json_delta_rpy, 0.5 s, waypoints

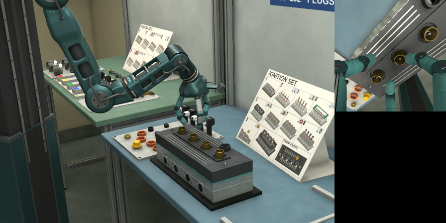R 406 246 169, 1 0 -100, -42 -91 0, 58, tips 0 -37 153, 32 19 153, -33 19 153. Base. Camera 909 -1139 715, -38 87 -33, 92 38 -6

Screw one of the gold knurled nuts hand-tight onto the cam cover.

{"arm": {"position": {"x": -127.4, "y": 63.4, "z": -8.2}, "rotation": {"roll": -0.6, "pitch": 0.1, "yaw": 23.5}, "grip": 0.27, "thumb": {"thumb_x": 0.0, "thumb_y": 8.2, "thumb_z": -0.2}, "index": {"index_x": -8.7, "index_y": -5.3, "index_z": -1.1}, "middle": {"middle_x": 8.7, "middle_y": -5.3, "middle_z": -1.1}}, "base": {"forward": -0.3, "left": 0.0, "turn_left": 0.0}}
